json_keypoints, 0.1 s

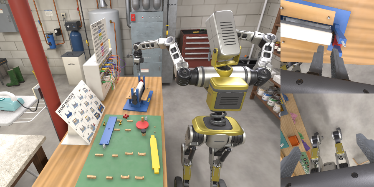R 395 -81 361, 0 0 -100, 0 -100 0, 110. L 436 543 253, 1 1 -100, 98 -17 1, 15. Base. Camera -942 391 833, 86 9 -50, 8 -100 -4
{"right": {"points": [395.0, -80.8, 481.0, 395.0, -15.7, 361.0, 395.0, -145.7, 361.0]}, "left": {"points": [435.0, 541.3, 373.4, 453.6, 539.5, 253.5, 418.8, 545.6, 253.3]}, "base": [0.0, 0.0, 0.000]}

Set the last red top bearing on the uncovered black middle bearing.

{"right": {"points": [395.1, -80.1, 481.0, 395.2, -15.1, 361.0, 395.1, -145.1, 361.0]}, "left": {"points": [390.0, 567.2, 364.4, 413.9, 563.7, 244.6, 368.5, 573.2, 244.2]}}
